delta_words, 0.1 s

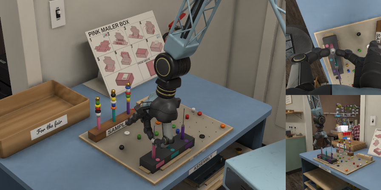R 43 808 1148, -18 98 0, -51 -9 86, 14, tips 0 -22 158, 30 114 166, 0 16 160, -30 114 166. Camera 919, 1 49 87, 100 -1 0

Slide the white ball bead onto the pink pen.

R right 1 up 10 open 2t500499500i500499501m500501500r500498501
